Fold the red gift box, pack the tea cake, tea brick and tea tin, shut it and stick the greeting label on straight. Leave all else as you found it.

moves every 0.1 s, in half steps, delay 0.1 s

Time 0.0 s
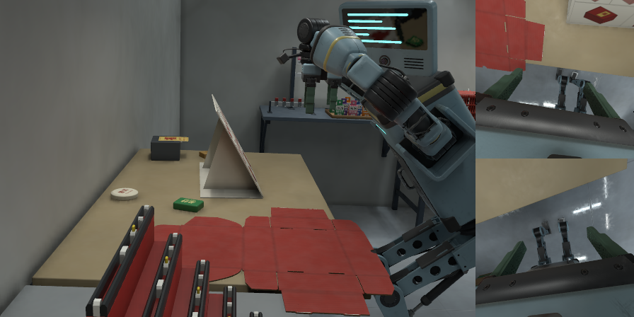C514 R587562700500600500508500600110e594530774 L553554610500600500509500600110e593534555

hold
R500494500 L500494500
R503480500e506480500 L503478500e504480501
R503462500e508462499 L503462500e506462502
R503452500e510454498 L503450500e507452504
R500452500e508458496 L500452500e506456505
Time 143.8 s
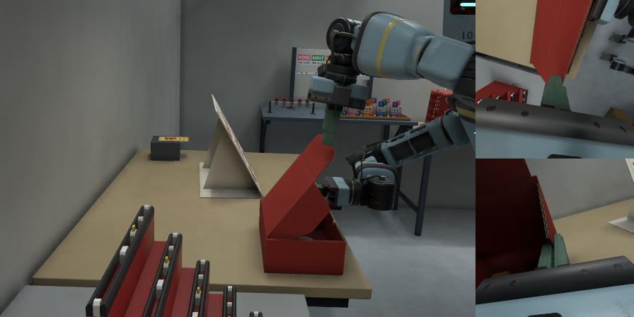C514 R539595555400498504504504600002e608594629 L549557513487599499599513501000e599516449

L499504554e494496547
L500502528
hold
L498502499
hold
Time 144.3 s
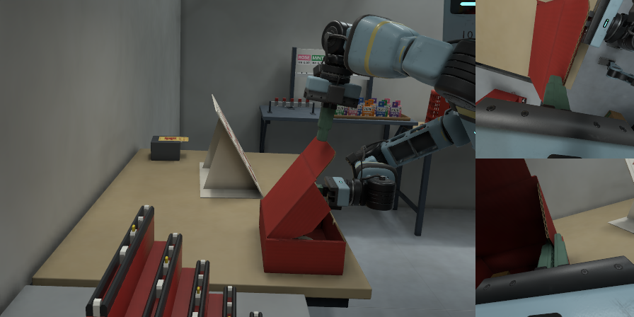C514 R539595555400498504504504600002e608594629 L549558525487599499599513502000e597515460

L499500502500502500500
hold
L500502500
L501508498500504500500
L506514500500504500510
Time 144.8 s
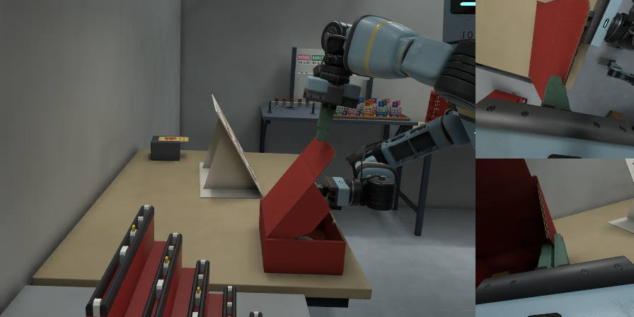C514 R539595555400498504504504600002e608594629 L549558525487599499599513501000e597516460

L513520500500502500508
L513526500500500500521
L508530499500500503500
L501536498499500504526
L496538499499500504500
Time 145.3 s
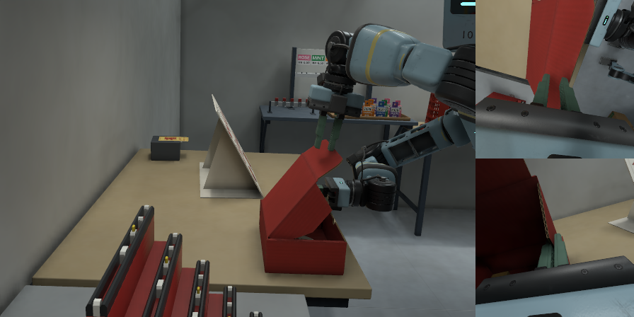C514 R539595555400497504504504600002e608594629 L551564525485599500599515499024e597518457

L494540500499502504511
L488542498499500504500e495514496
L488540498499500504506e497510497
L486534498500500506500
L484530500500500506497
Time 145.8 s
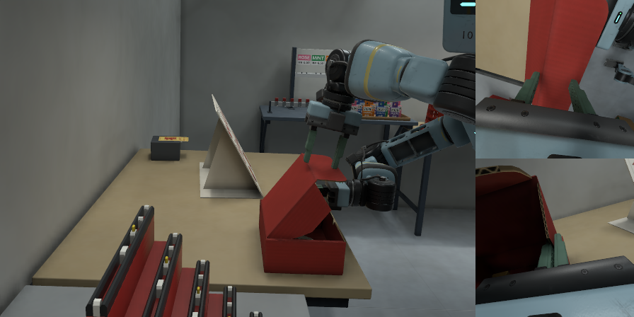C514 R539595555400498504504504600002e608594629 L550572525482598500598518499054e595521456

L484526500499500507500
R501498498499498502500 L482522500499500507494
L483520499499500504500
L483520499499500504493
L484518500500500506500
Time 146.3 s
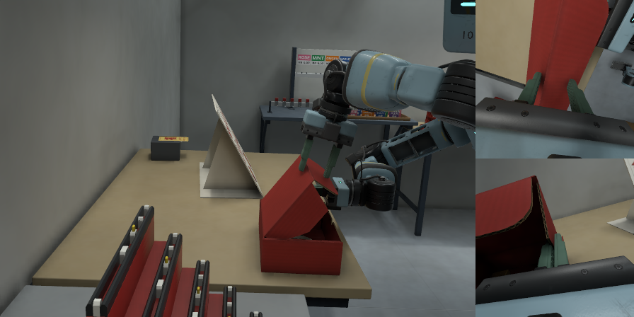C514 R539595555400498505504503600002e608594629 L547577525477597500597523499048e595524456

L484518500500500506492
R501498496 L484516500
L487516500500498503492
L487512500
hold
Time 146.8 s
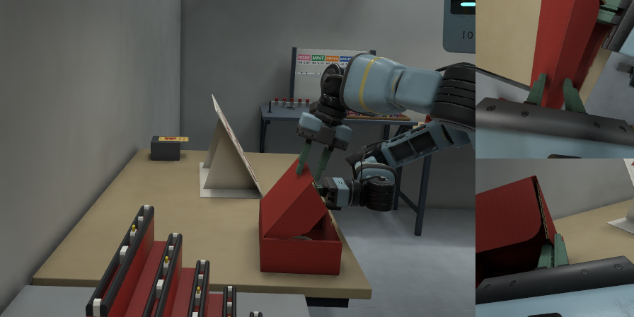C514 R539595555400498505505503600002e608594629 L543579525473596500596527499030e594525456

L493510499
hold
hold
hold
R503498497497498500513
hold
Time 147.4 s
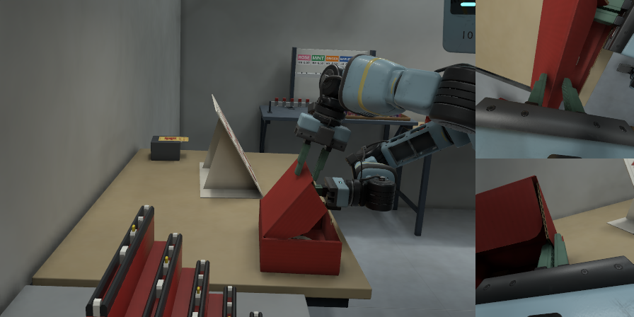C514 R539595555400498505505503600002e608594629 L542579525473596500596527499029e594525456

hold
hold
R514502499
R544504498
R563504509e517510517
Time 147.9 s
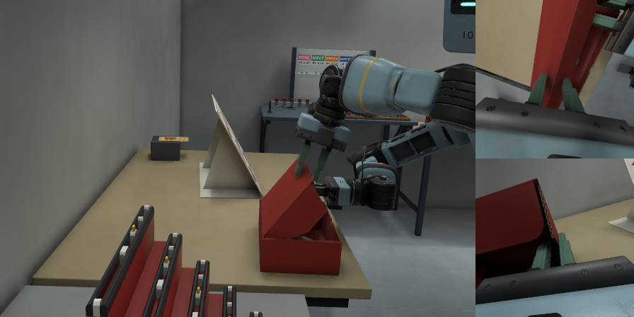C514 R540594555400498504504505600015e608595629 L542579525473596500596527499029e594525456

R569502530e524504533
R551500554500500500504e533494554
R523502572e540480570
R502500575500500503504e538470569
R498500564e533472557
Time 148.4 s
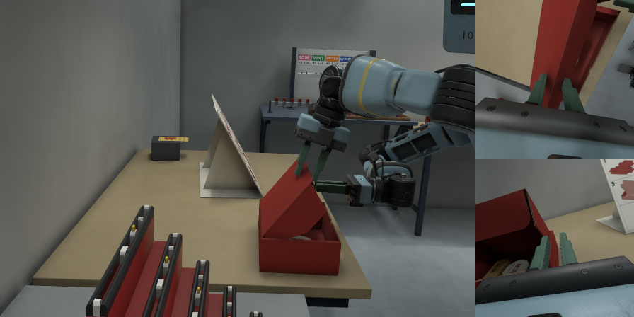C514 R554595565400498504503505600019e616594640 L542580525473596500596527499029e594525456

R499502538500500500500 L500510500499502502497
R499502517 L503514500499504504500
L508522499499502510500
L514528499500500516500e506494481
L518534500500500521503
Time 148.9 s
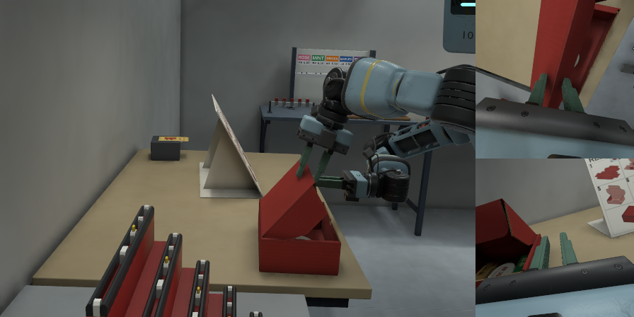C514 R554595574400497503503505600020e621590649 L543581525469595500595531497029e594525455

L521536500500500521500
L520536498499500523500
L517536499499500523500
L517538499500500521500
L517538499500500521500
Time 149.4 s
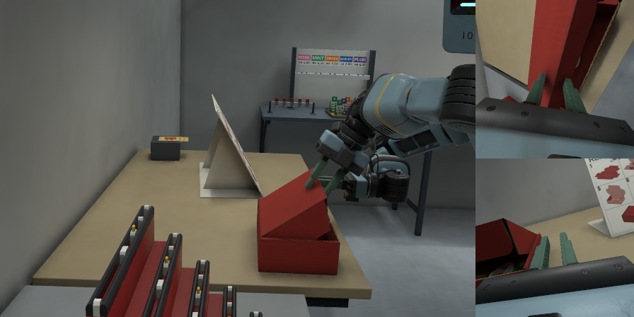C514 R554595574400497504503505600020e621590649 L549589525449586501586551498033e595524451

L514534499499500520500
L511530499500500518500
L508522499501500498511e497506503
L510512498500500466500e501496498
R500500500 L511504499499500452520e500500500
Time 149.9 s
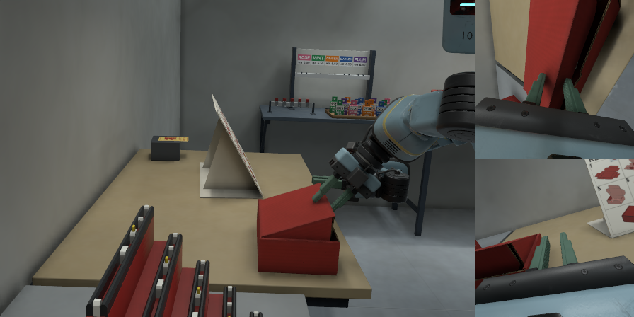C514 R554595574400497504503505600020e621590649 L552597524438579502578562498036e594527451

L513504500499500457500
L517504501501500464512
L521510500500500469500
L516514500500502479500
L513522500
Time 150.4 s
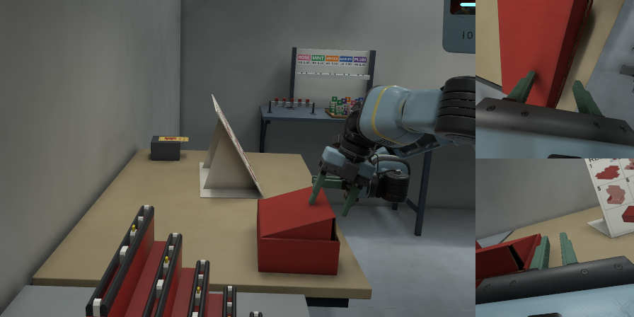C514 R554595574400497504503505600020e621590649 L556598524468595501595532498068e594529451

L507526501
L504528501
L503524500500500500497
L502520501
L500514500
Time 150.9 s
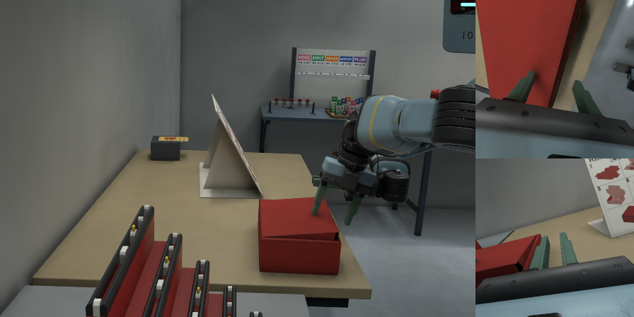C514 R554595574400497504503504600020e621590649 L558604524474597501597526497065e593532451

hold
hold
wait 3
L500510500500500497500
L500512500
L500488500e502488504
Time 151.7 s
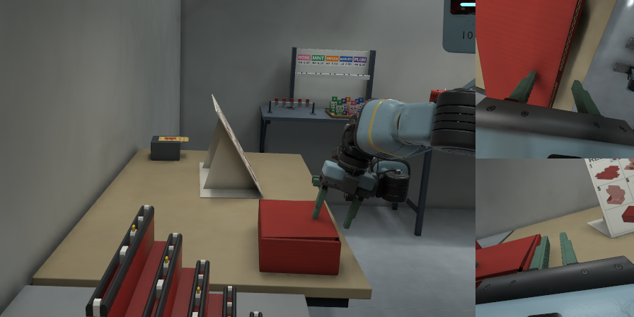C514 R554595574400497504503504600020e621590649 L558606524475597501597525497065e592534451

L498456496501496498496e508472494
L493438484505480494500e511470483
L487438466509464489495
L482454453513452488500
L479472448514444486495
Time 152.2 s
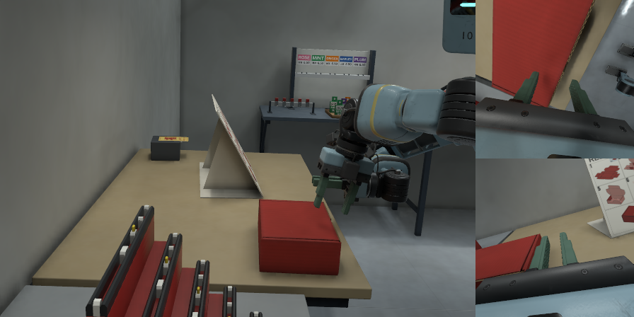C514 R554595574400497504503505600020e621590649 L557595521479598501597521512057e594529448

L479480448516442484500
L479482448516442484495e513500463
L480482446514444483500e514498465
L479480448514442483494e514498468
L477482447516442484500
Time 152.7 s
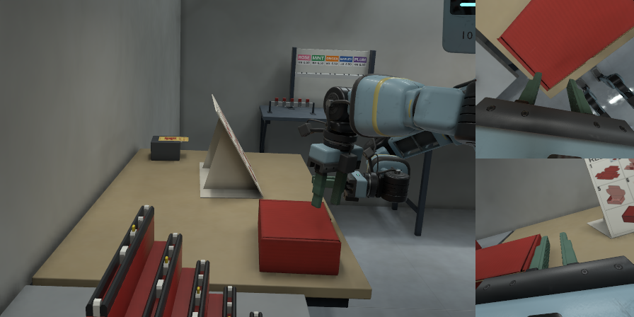C514 R554595574400497504503505600020e621590649 L551589506492599506579502562047e598529438

L476482448514442486496
L477480449514442486500
L479482451513444485496
L479484454513450485500e514498478
L483486462513456488500
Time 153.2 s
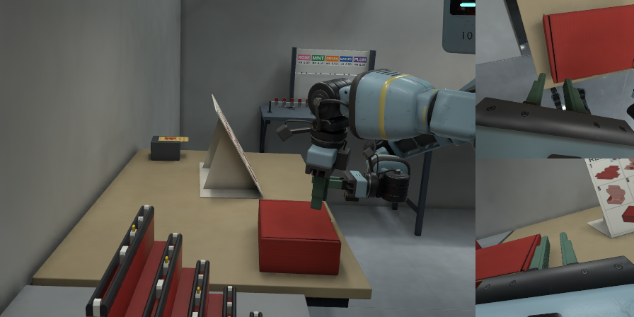C514 R554595574400497504503504600020e621590649 L544584492500598518533483593033e601530429

L486486470511464491500
L488490477506474492500
L493496486503486497500
L498500496500496500497
hold
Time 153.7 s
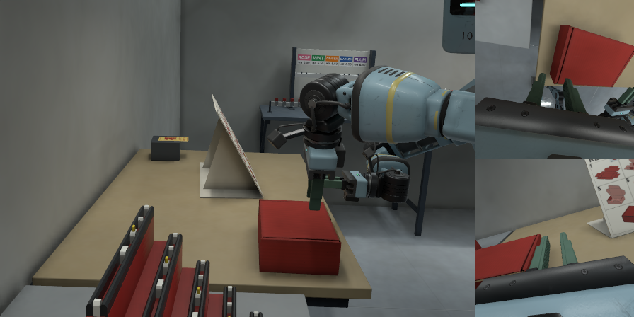C514 R554595574400497504503504600020e621590649 L541581485502597526503474597033e603530426

hold
hold
hold
R493494520511496499500
R484488544523492498503
R479484566531488500500
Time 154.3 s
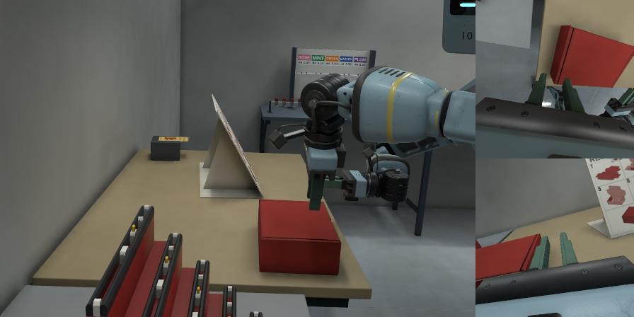C514 R554594576400498502502501600020e622588651 L541581485502597525503474597030e603530426

R475482576540484500505e559420573
R470478588545482499500e570408572
R470476595548482499500 L500500500
R470478598548482499500
R470478598548482499504
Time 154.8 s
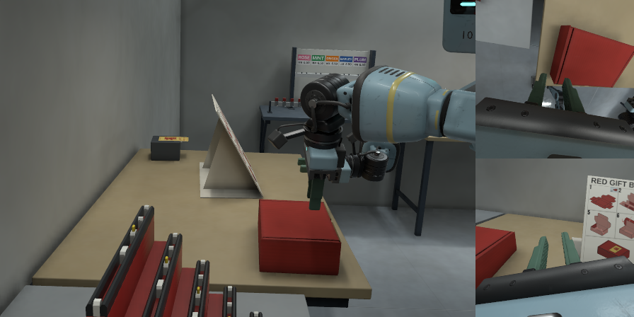C514 R546589597401500488488464593026e639568668 L541581485502597525503474597030e603530426

R472480589544484498500
R476482574538486498500
R482488555530488499500
R485490542521492500500
R492496525511496499500
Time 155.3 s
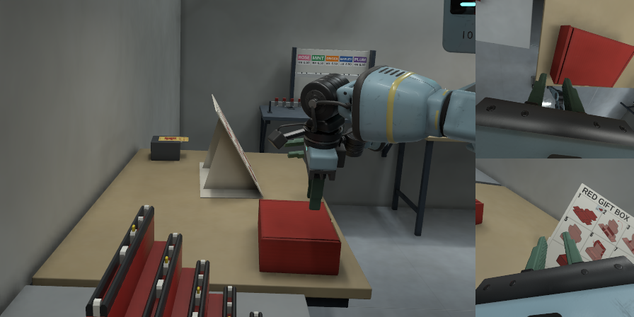C514 R540584619403509475476432570030e654556675 L541581485502597525503474597030e603530426

hold
hold
hold
hold
hold
R500500497
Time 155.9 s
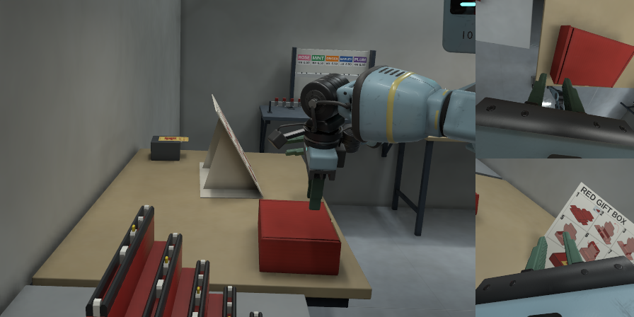C514 R539583623404510474475429566030e655555675 L541581485502597525503475597030e603530426

hold
R498498499
hold
hold
hold
B502498499
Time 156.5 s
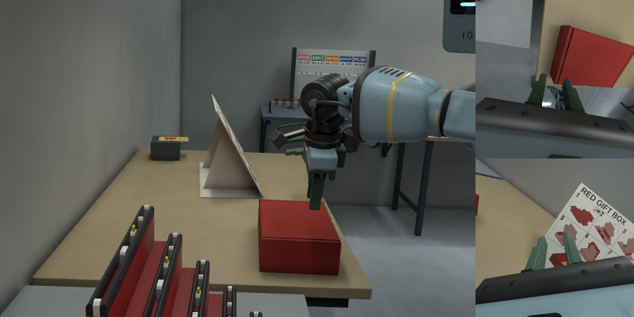C514 R538583622404510474475429566030e655556675 L541581485502597525503475597030e603530426

B505494498
B508490496
B512485494
R499502502 B515481492
B518478491
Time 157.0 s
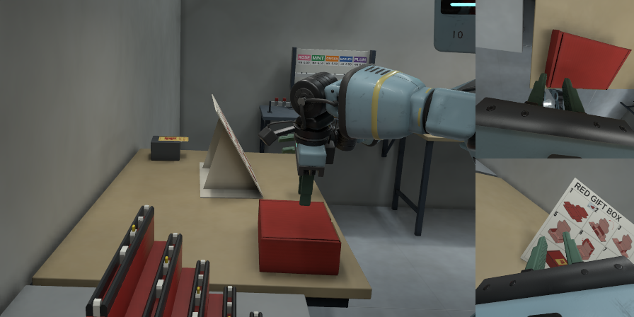C514 R536583629404510476476429566030e653556679 L536581492502597526504474597030e598530431

B520475489
B522472488
B524469487
B526466486
B528464485
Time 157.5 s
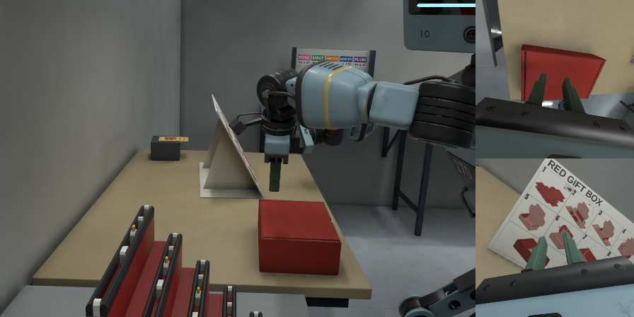C514 R528583651403510480479429567030e648556695 L522581514503597525509474596030e583530449

B529463485
B530463484
B530462484
B530462484
B529462484
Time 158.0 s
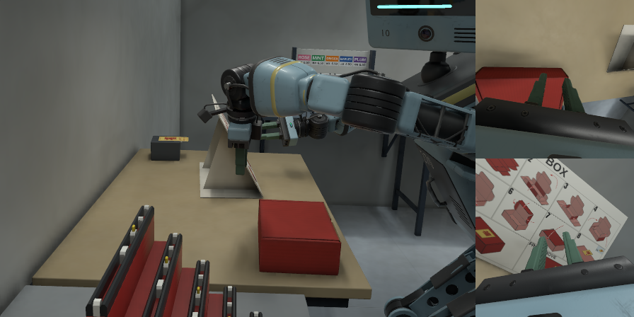C514 R519583681402510486483429568030e642556717 L505581544505597525514475596030e562530475

B528464485
B527465486
B526467486
B524469487
B523472488
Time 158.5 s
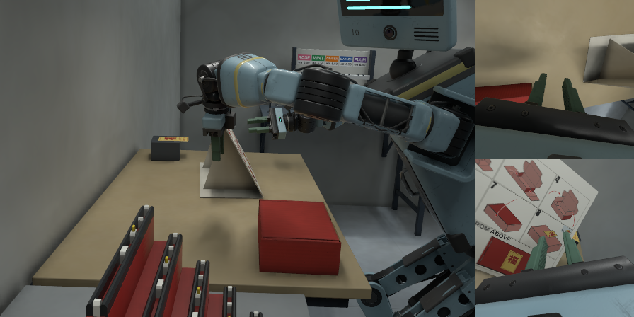C514 R512583710401510491486429569030e637556739 L491581574506597525520475595030e543530502

B520475490
B517479491
B514483492
B511486494
B508490496
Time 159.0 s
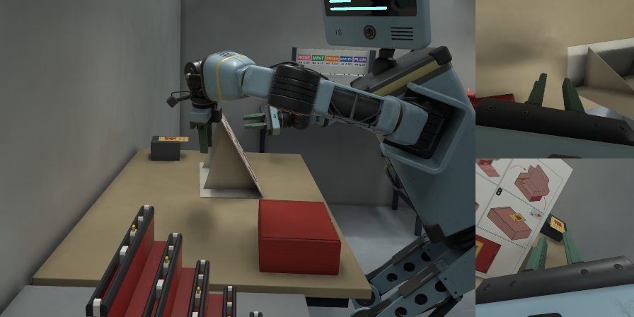C514 R509583728401510495489429570030e634556754 L482581593507597524523475594030e532530521

B504494498
hold
hold
hold
hold
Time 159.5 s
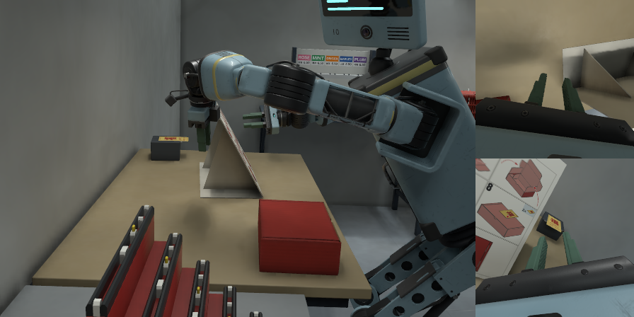C514 R509583731401510495489429570030e634556757 L482581596507597525524475594030e529530525

hold
hold
hold
R476506503514500499500
R450514510530498499500
R425520515541496498500
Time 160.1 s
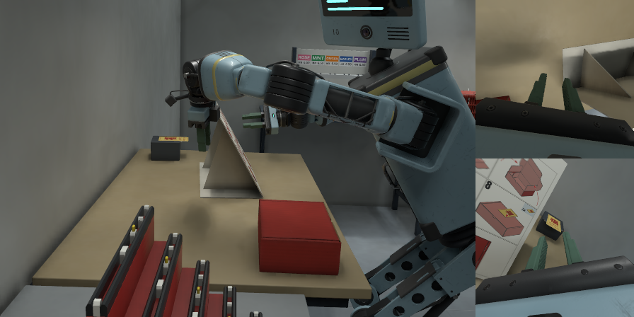C514 R507584731401511496489426567030e632556757 L482581596507597525524475594030e529530525

R411524519549496494500
R401526521553494490500
R398528521553492487500e399484480
R404524518550488487500
R415518514545486491500
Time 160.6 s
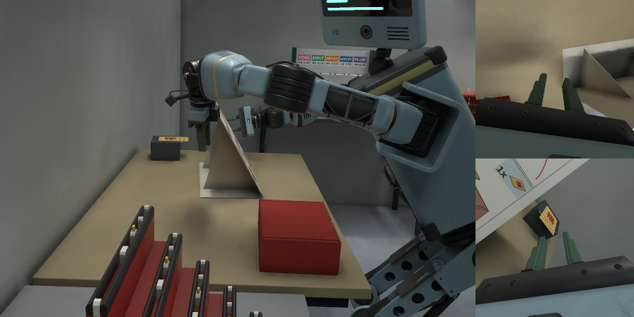C514 R485590736402518497482407532030e609559754 L481581596507597524524475594030e529530525

R434516507534484494500
R452512501523484498500
R474506499511490499500
R493504499
hold
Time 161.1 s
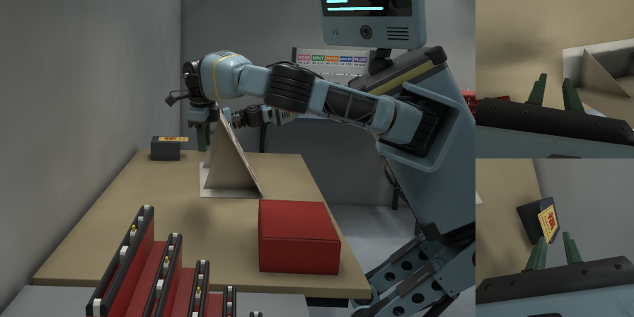C514 R466594738404525491475403498030e593558748 L481581596507597524524475594030e529530525

R500500500
R497504500
R483520499
R469538497
R456544497
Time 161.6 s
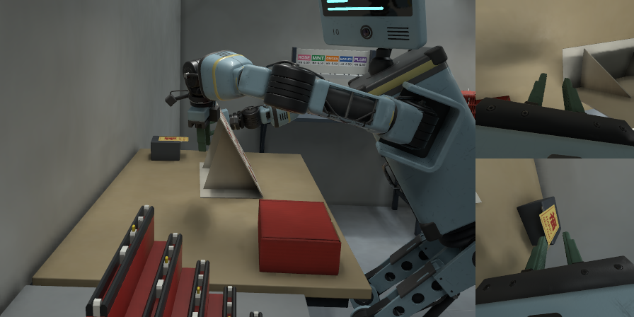C514 R463597737404526490474403497030e592560747 L481581596507597524524475594030e529530525

R449538496
R454526495
R464512496
R480504499
hold
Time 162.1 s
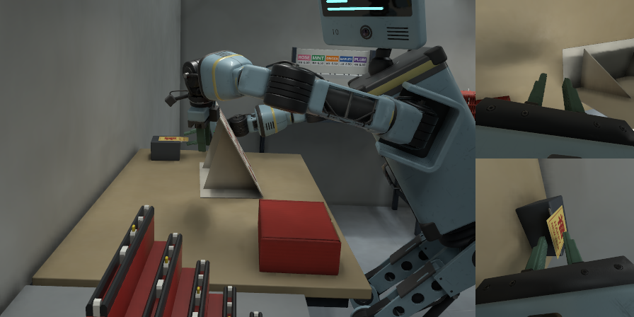C514 R452604736404526490474403498030e580570738 L481581596507597524524475594030e529530525

R502500501500502500500
R500498500500502500470
R500498500
hold
hold
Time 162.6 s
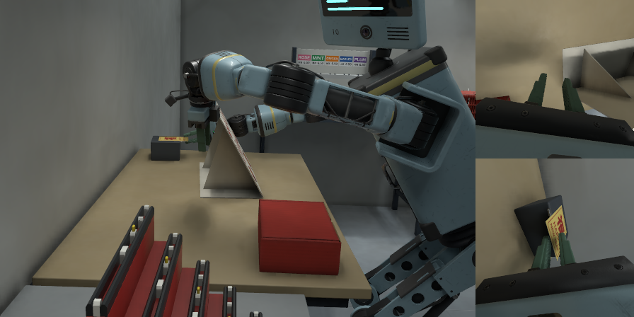C514 R452604736404526491474403498009e580570737 L481581596507597525524475594030e529530525

hold
hold
hold
hold
R494486500
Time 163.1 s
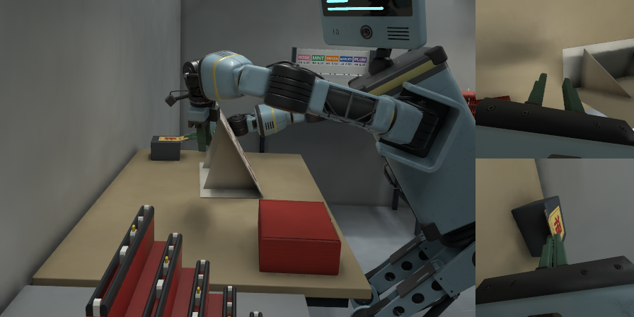C514 R451602736403524491476403498000e580571738 L481581596507597525524475594030e529530525

R488460498
R480422499
R477410496502500501500
R484396497502498510500
R493384499503498518500
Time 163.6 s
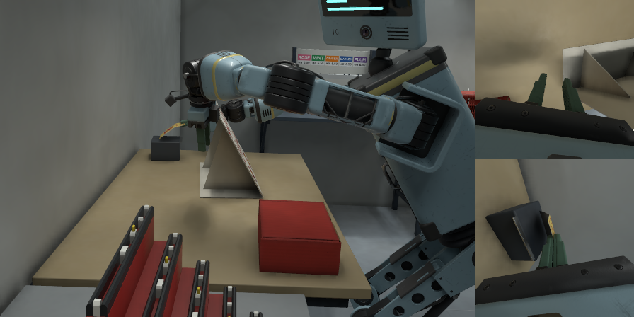C514 R448586736403524491476403497000e577558738 L481581596507597525524475594030e529530525

R503382503505500525500
R508378499507502529500
R514378496504504529500
R517378489501506530500
R522386474499506526500
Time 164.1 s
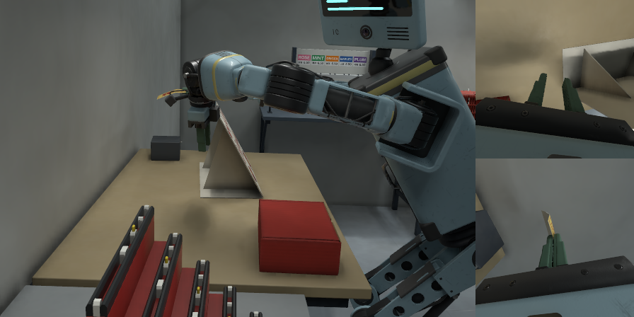C514 R449553735400500493500400493000e581551742 L481581596507597525524475594030e529530525

R523396457497508519500
R522416430496506507500e510422498 Le499500502
R524446410495504496500e506412490
R522478396497502485500
R522506390498500475500
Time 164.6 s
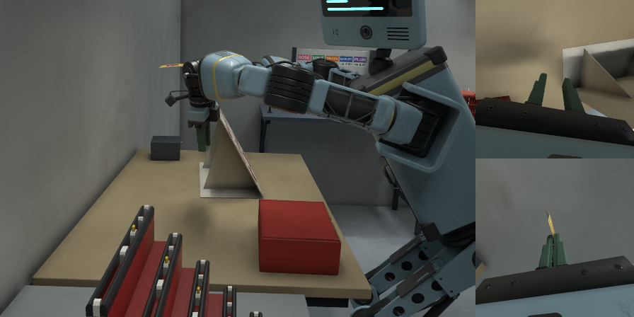C514 R456531718400492499508400495000e585536742 L481581596507597524524475594030e529530525

R525520390498496472500
R528526393498494472500e488458474
R527526403496492473500e486480480
R527526415497492476500e487488484
R524520434498494480500e490490487
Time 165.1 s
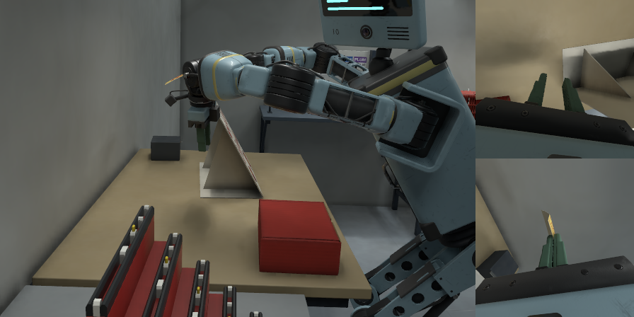C514 R463537690402517495483402497000e582521736 L481581596507597524524475594030e529530525

R519512453499494486500e492494491
R509508474499496492500e495500496
R504504493e498500499
R500502500
hold
